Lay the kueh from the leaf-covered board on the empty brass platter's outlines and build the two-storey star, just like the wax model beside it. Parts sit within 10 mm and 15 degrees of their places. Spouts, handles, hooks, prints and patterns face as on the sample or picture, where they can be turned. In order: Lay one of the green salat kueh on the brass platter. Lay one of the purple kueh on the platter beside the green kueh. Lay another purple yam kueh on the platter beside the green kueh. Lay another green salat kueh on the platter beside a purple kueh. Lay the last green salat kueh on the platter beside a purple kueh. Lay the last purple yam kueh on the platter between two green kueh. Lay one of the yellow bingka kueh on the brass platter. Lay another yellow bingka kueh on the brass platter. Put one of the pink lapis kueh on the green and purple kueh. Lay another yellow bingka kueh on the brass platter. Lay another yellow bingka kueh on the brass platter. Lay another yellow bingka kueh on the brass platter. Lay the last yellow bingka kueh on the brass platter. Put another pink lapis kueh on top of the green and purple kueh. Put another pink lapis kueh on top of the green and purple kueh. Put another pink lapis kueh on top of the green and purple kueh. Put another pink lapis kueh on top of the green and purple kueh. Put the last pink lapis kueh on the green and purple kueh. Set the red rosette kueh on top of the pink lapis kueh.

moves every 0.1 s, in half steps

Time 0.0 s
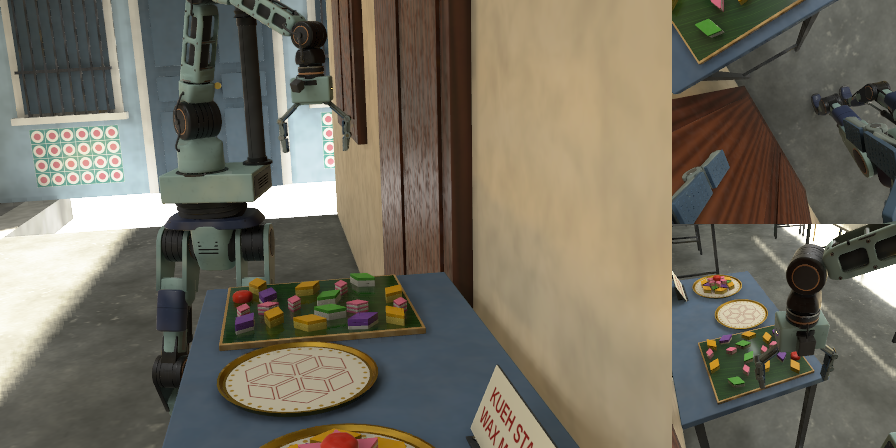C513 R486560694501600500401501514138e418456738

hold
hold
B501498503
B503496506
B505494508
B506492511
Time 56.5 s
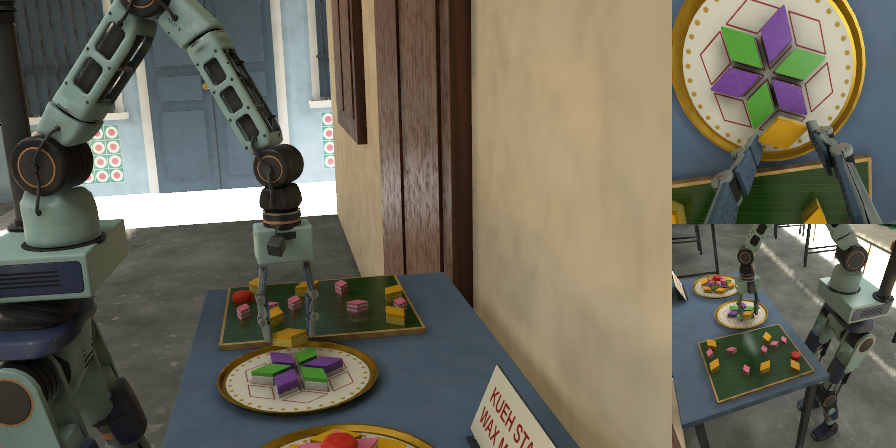C513 R475614540500600500402500479061e428473557

R501520503
R501540503
R502538501
R501524498500500500512
R500510500
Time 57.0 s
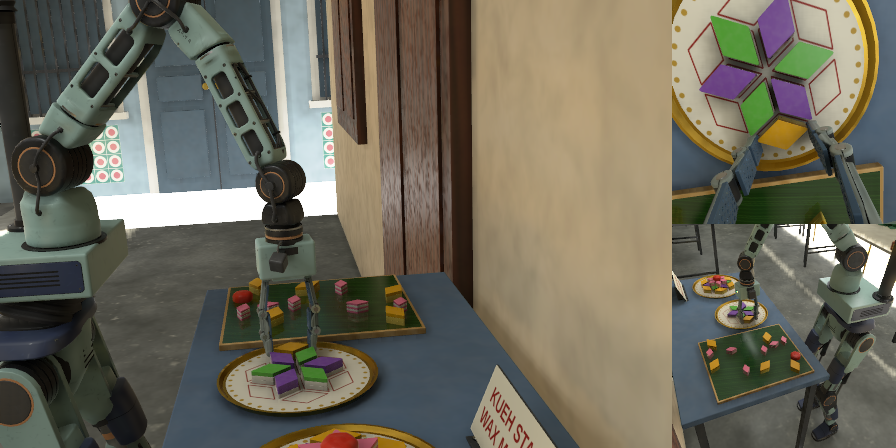C513 R475621540499600500402499479062e433477556

R500504500
hold
hold
hold
hold
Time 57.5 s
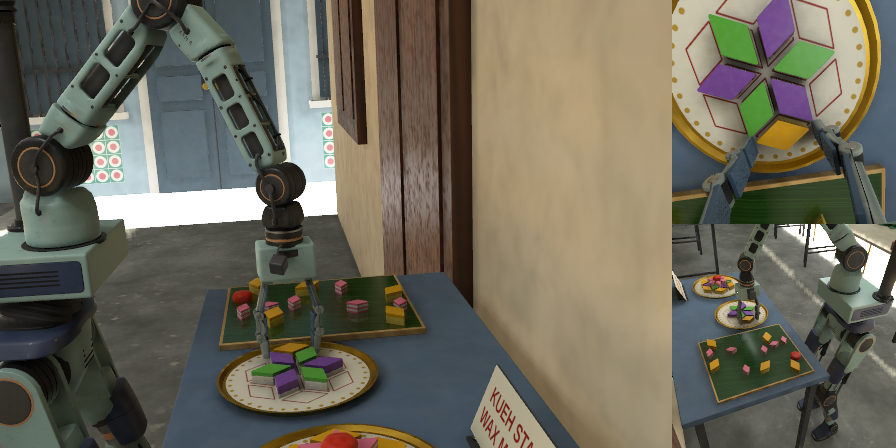C513 R475622540500600500402499479074e433477556

hold
R500496500
R500474500
R501452503500500500508
R501446516500498500500
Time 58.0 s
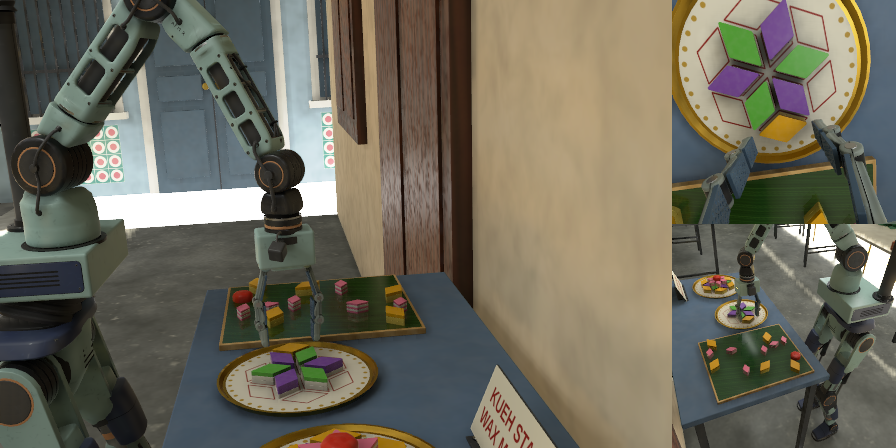C513 R476615541500600500402500479079e430474557

R501454531500492500500
R503470555500488500500
R501484576500486500500
R503494592500484500500
R505496602500484500500
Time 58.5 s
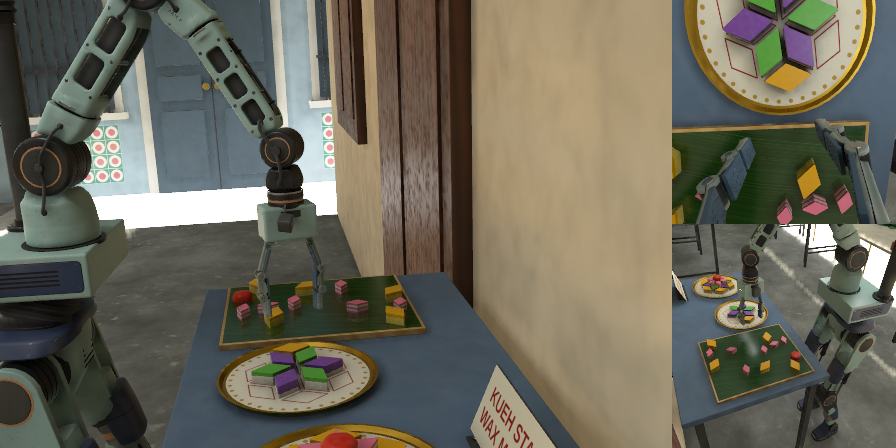C513 R476609560500600500406500467081e424469566

R504498604500484500500
R502500603500484500500
R502500603502484501500e501504536
R503500606502484501500e501506536
R503500601500484500500
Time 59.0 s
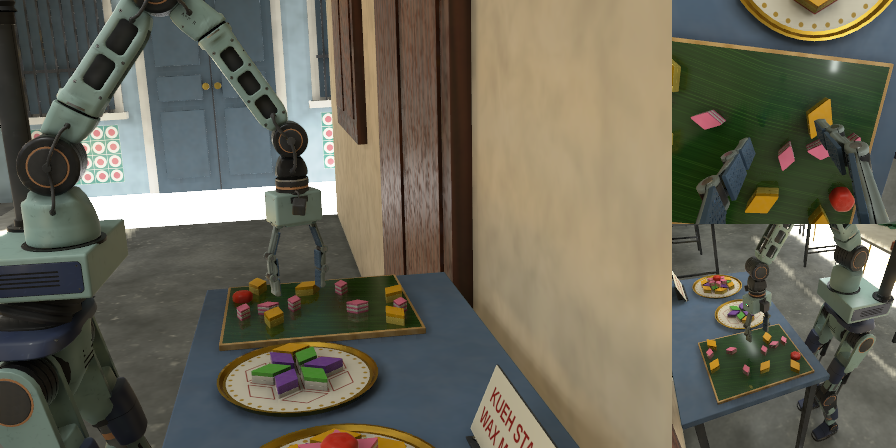C513 R477609588500600500412500453082e424470578

R502500603500484500500
R504502604503484499500
R503502601503484499500
R503502592500484500500
R502502580500484500500
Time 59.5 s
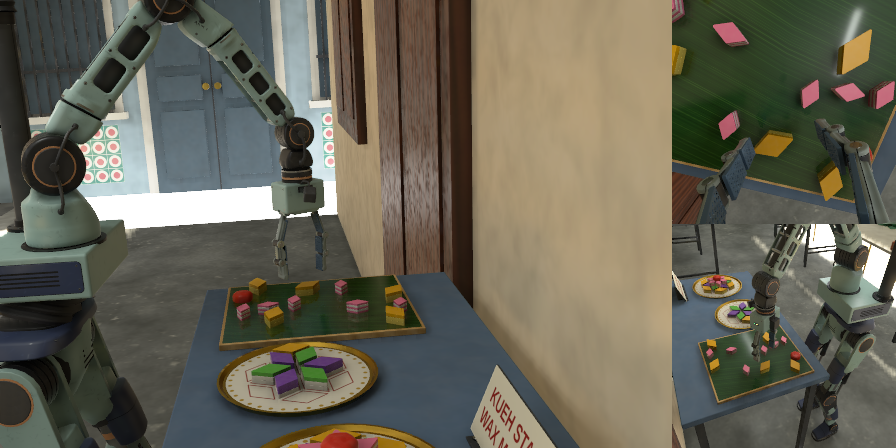C513 R477609615500600499420499440082e425473591

R501504558502486501500
R502504537503490499500
R502504519
R501500507500498500500
hold
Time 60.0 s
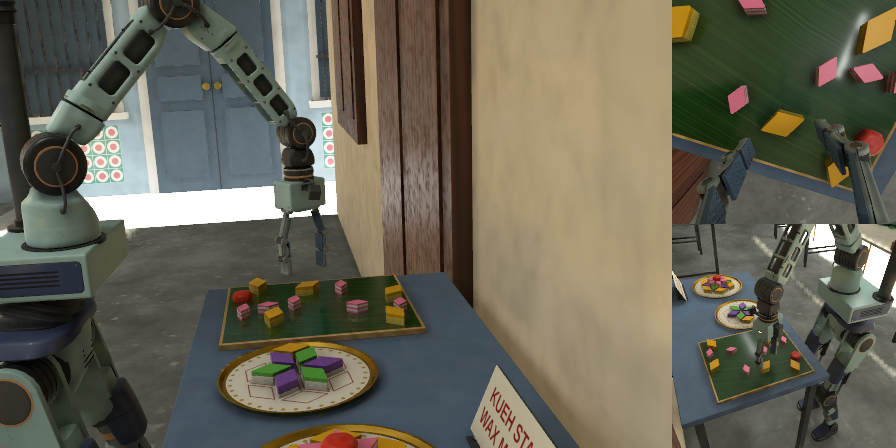C513 R478610622500600500424500435082e426475595

hold
R498524499
R498546499
R500552500
R500540500
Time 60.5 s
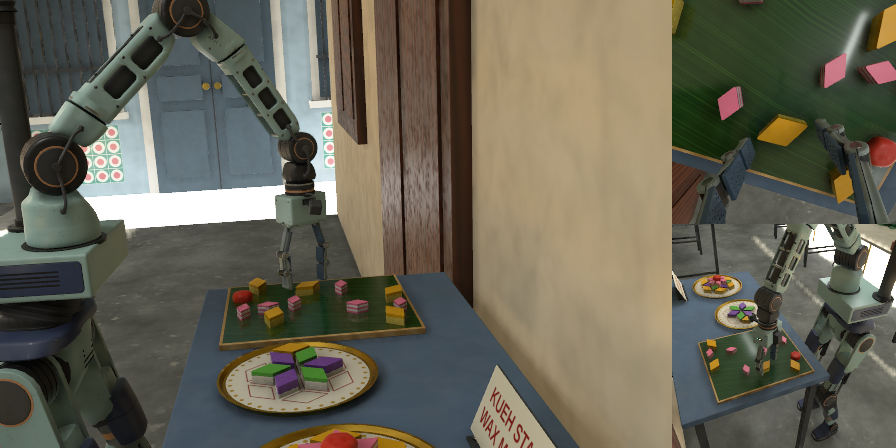C513 R478618622499600500424499435082e429480597

R500522500
hold
hold
R498498499501500498479
hold
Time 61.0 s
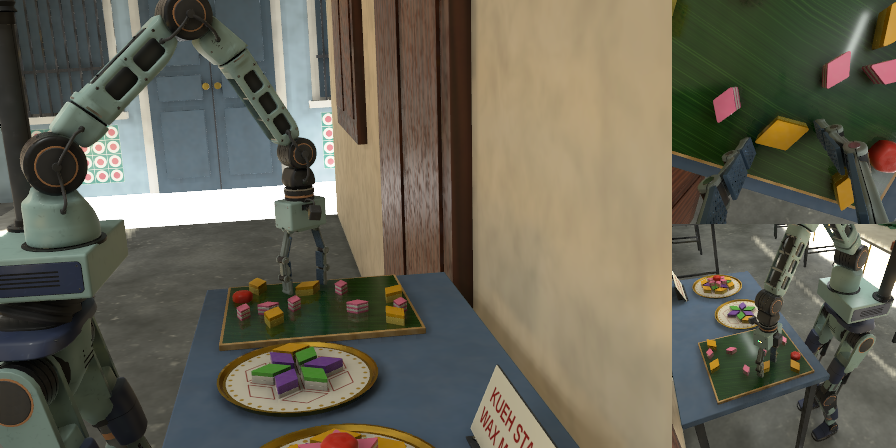C513 R477620622500600500424500435076e430481598

R500500500500500500500
hold
hold
hold
hold
hold
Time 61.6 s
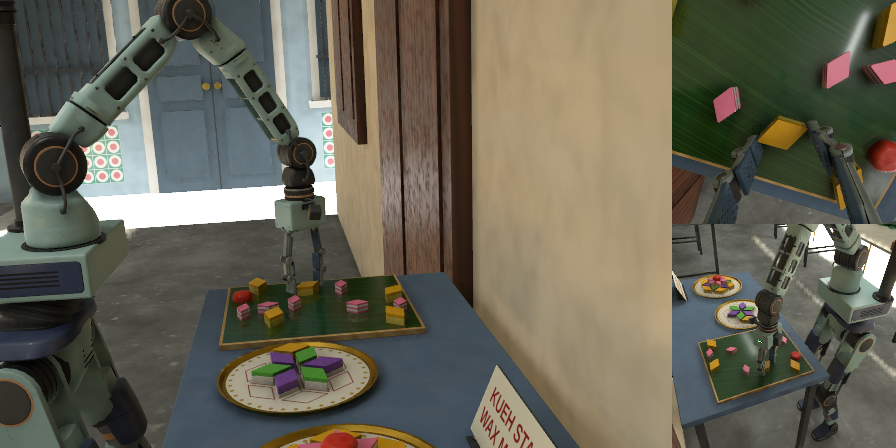C513 R477620622500600500424500435061e430481598

R500478500
R501456498
R499456484500496500500
R494472466500492500500
R490484442500488500500
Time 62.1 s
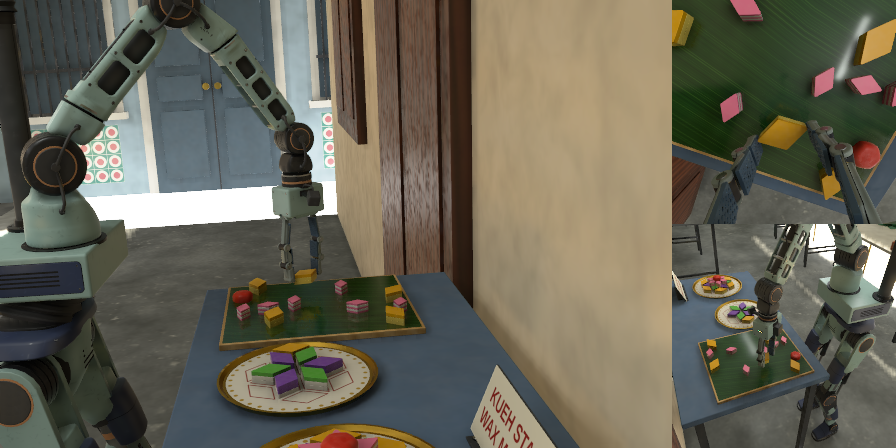C513 R477612617500600500426500432061e426475594

R486490422500486500500
R482494407501486503500
R482498398499484502500
R480500393499484502500
R479500395500484500500
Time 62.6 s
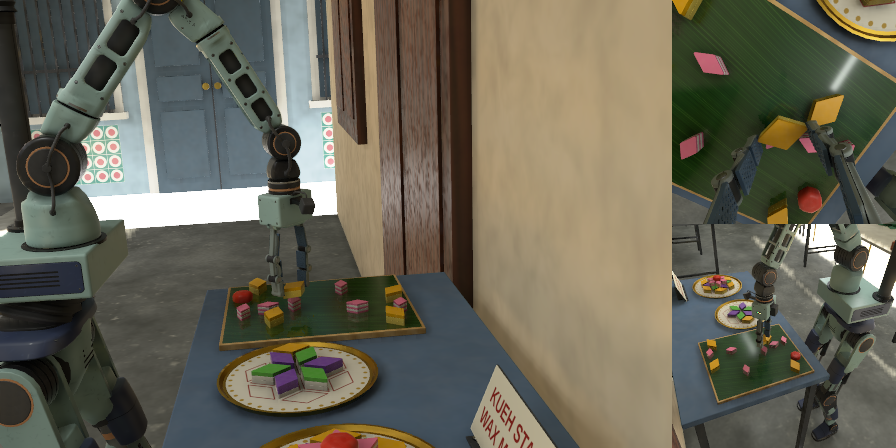C513 R472611590500600500437500422061e424470579

R479500395500484500500e491486436
R480500393499484502500e491490436
R482500394499484502500
R481500396499484502500
R481500396498484499500
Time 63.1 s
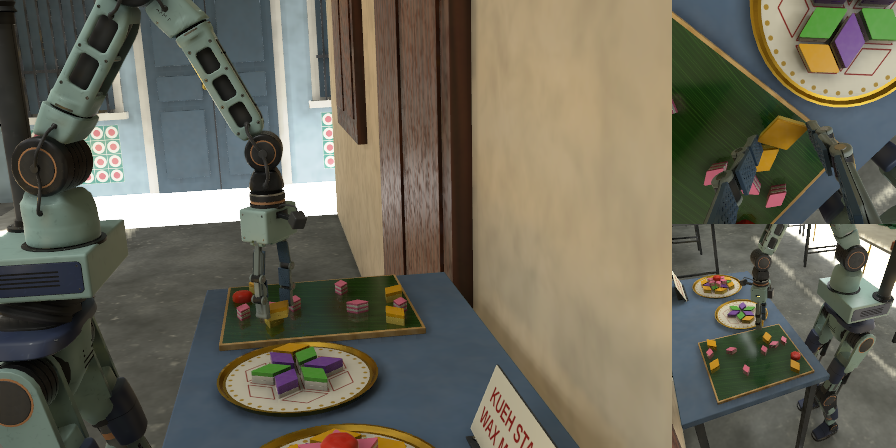C513 R466611561500600500450500413061e420467562

R482502394498484499500
R482502394499484502500
R481502396499486502500
R481506405500484500500
R485508420500484500500
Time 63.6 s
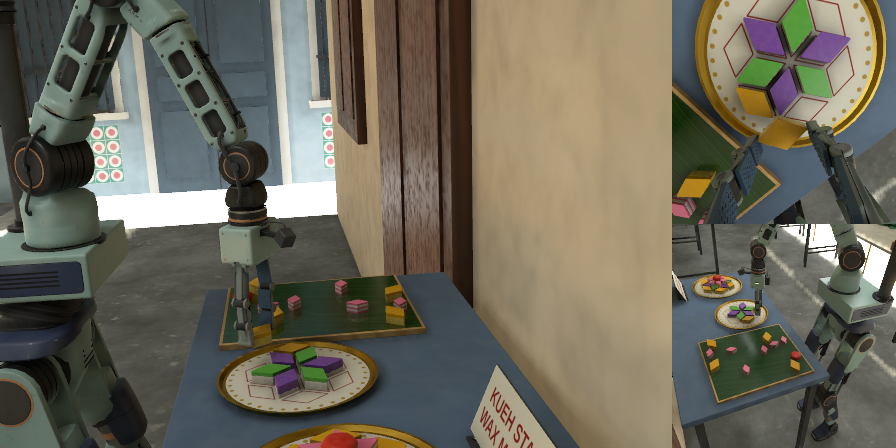C513 R461612534500600501464501407061e417468546

R489512439497486501500
R494514462497492501500
R497510483498496499500
hold
R500500500
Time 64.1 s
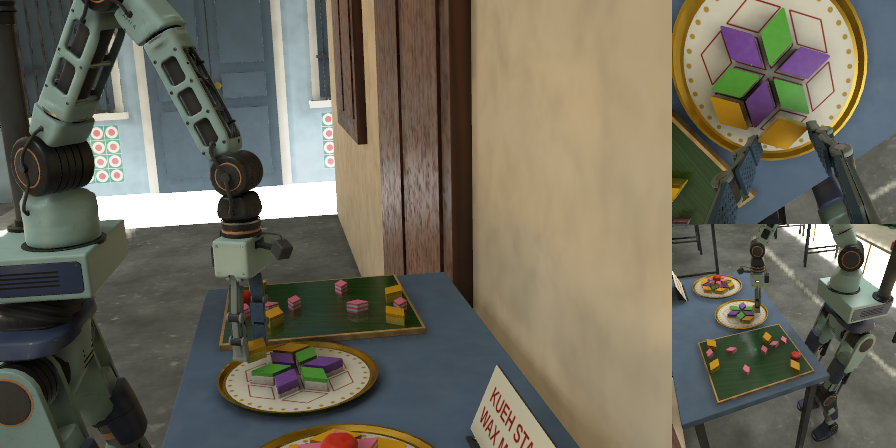C513 R460614527500600500469500405061e417470541

hold
R500504500
R500520500
R501536498
R501536498
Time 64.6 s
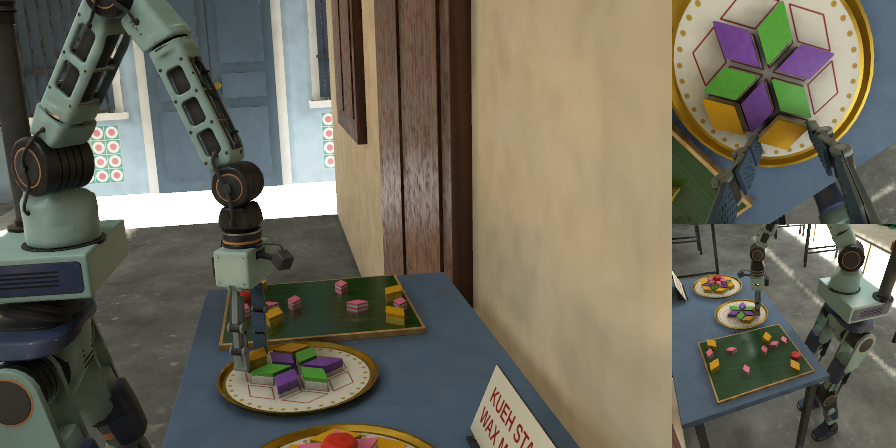C513 R460619526500600500469500405061e420472540

R500524500500500500512
hold
R500502500
hold
R500498500
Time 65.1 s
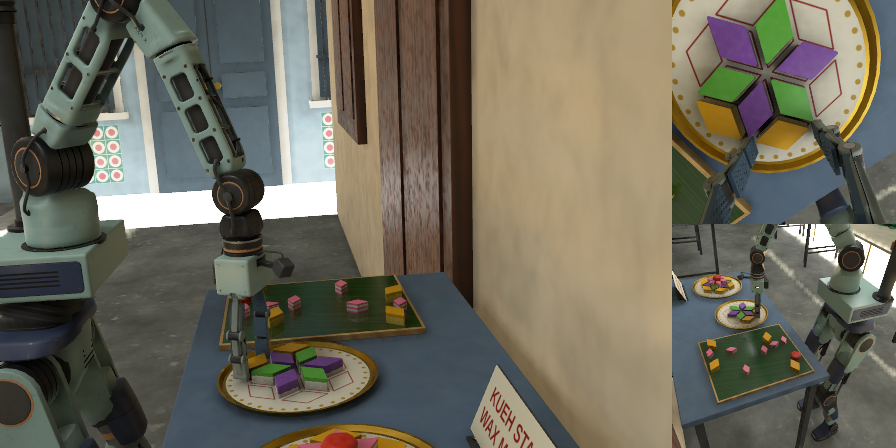C513 R460622526500600500469500405073e422474539

R500476500
R501452503500500500467
R500446513
R499458530500502500500
R501472554
